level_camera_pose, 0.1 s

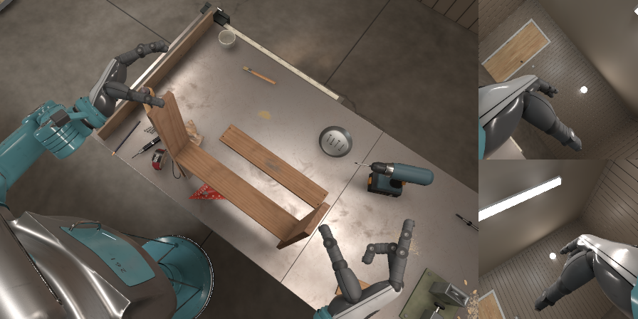R 190 531 56, -5 -7 100, 91 -41 1, 72, tips 15 -12 123, 16 105 124, 6 44 76. L -146 600 353, 99 -11 3, 4 4 -100, 96, tips 15 12 123, 21 -106 124, 4 -106 125. Camera 1331, 1 96 29, 100 -1 0
R547633264495493600591459501072t500500500i500500500m500500500 L463650338599489503504504400096t500500500i500500500m500500500

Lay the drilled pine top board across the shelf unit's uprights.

R547633264495493600591459501071m500500499 Li498500500m500519499
